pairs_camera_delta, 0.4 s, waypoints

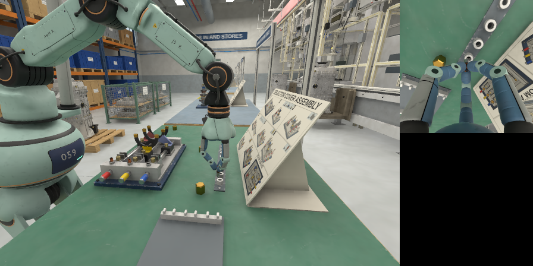R 54 97 551, 2 96 29, 99 2 -14, 4, tips 0 -9 146, 9 5 146, -9 5 146. Base. Camera 1120, -2 -96 -29

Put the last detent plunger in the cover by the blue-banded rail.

position x=-150 y=-45 z=-4 rotation rx=-0.2 ry=-0.8 rz=+0.7 grip=-4 thumb thumb_x=+0 thumb_y=+8 thumb_z=-5 index index_x=-12 index_y=-6 index_z=-7 middle middle_x=+12 middle_y=-7 middle_z=-8 | base forward=+0 left=+0 turn_left=+0.0
